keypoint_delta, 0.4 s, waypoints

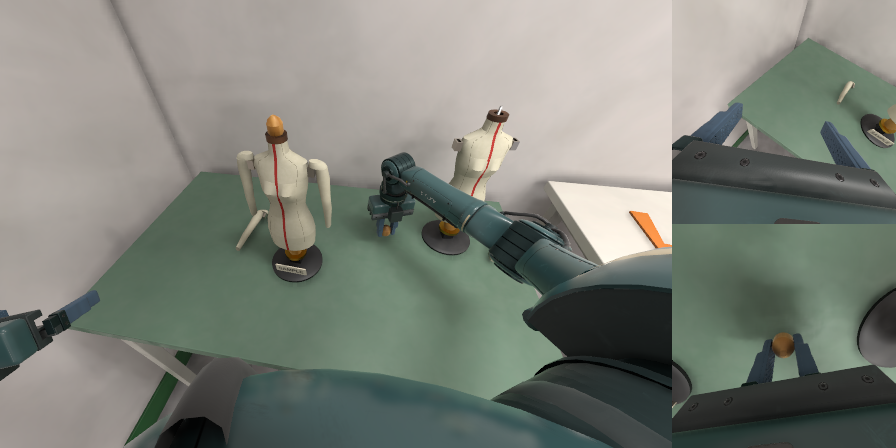R 142 545 519, 0 100 1, 98 0 20, 27. L -441 374 192, -22 57 79, 96 -1 27, 110. Base. Head -21 45. Camera 1301, 0 71 71, 100 0 0

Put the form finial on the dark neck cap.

R493348477531502486501499502 L500500500 B500500500
